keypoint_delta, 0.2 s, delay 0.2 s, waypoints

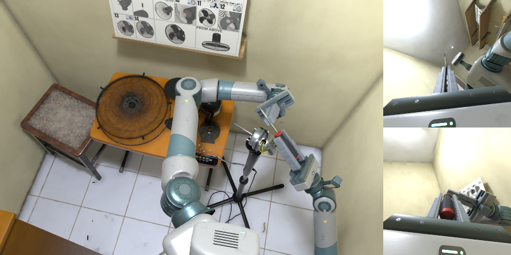R 250 1010 451, -58 -50 64, 48 43 76, 32. L 216 984 500, -30 -62 -73, -76 61 -20, 4. Base. Camera 2259, -3 90 44, 100 3 0

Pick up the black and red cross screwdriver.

R499499499508507512497497492 L500500500504498500497503499 B500500500
